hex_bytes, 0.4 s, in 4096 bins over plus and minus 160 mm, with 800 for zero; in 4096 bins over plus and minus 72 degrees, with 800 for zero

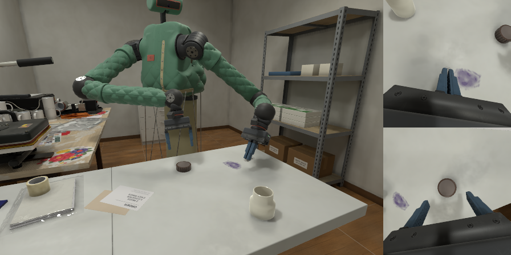R -54 305 815, 13 96 -26, -99 12 -7, 89. L 233 344 768, -41 84 -37, -65 2 76, 3. Camera 1134, 0 26 96, 100 2 0

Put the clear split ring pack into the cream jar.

85B7D390E7C872F6AA30EB3A4648AD84F92C7A9F20
